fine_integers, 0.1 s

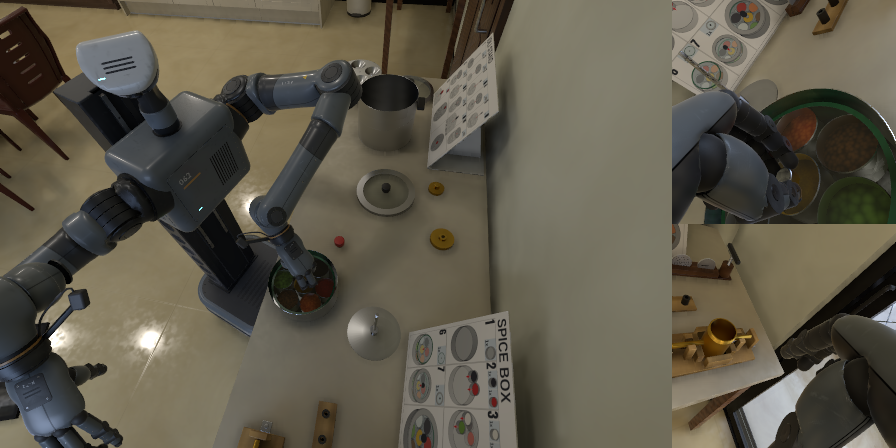R 354 -486 308, 0 0 -100, 83 -55 0, 96, tips 17 -13 122, 29 106 123, 6 107 125, -18 107 121. L 425 -76 64, 4 -2 -100, -95 30 -5, 11, tips 16 -38 123, 25 -65 125, 6 -67 125, -14 -42 56. Base. Camera 727 -327 898, -31 45 -84, 87 50 -5
35398,-48645,30833,-27626,-14864,-29,9600,1686,-1273,12193,2906,10598,12349,560,10700,12461,-1797,10680,12108,42537,-7631,6372,-18390,25177,-619,1115,1593,-3788,12328,2510,-6453,12466,560,-6653,12495,-1352,-4239,5614,0,0,0

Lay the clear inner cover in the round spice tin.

35448,-48611,30836,-27625,-14863,-24,9600,1682,-1267,12195,2905,10593,12350,560,10697,12462,-1797,10676,12109,42556,-7595,6292,-18385,25168,-615,2506,1593,-2730,12327,2611,-7063,12465,560,-7202,12495,-1352,-4139,5964,7,0,2
